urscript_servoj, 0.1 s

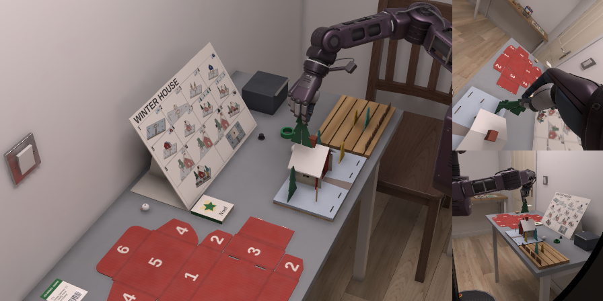R joints 102 19 -93 89 122 -56 -34, 456 103 249, 0 5 -100, -13 99 5, 0, tips 13 32 105, 14 45 106, 5 37 60, -8 35 52, -18 33 48. Torso joints 636. Base. Camera -381 1155 1242, 57 -53 -63, -71 -71 -5
servoj([1.7889, 0.3296, -1.6252, 1.5545, 2.1349, -0.9806, -0.5857])
rq_move(255)
set_thumb([0.013, 0.032, 0.105])
set_index([0.014, 0.045, 0.106])
set_middle([0.005, 0.037, 0.060])
set_ring([-0.008, 0.035, 0.052])
set_little([-0.018, 0.033, 0.048])
set_torso([0.636])
set_base([0.000, 0.000, 0.0000])

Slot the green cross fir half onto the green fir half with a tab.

servoj([1.7391, 0.2294, -1.6174, 1.4919, 2.1070, -0.9652, -0.6188])
set_thumb([0.013, 0.036, 0.105])
set_index([0.014, 0.042, 0.104])
set_ring([-0.008, 0.034, 0.053])
set_little([-0.018, 0.033, 0.049])
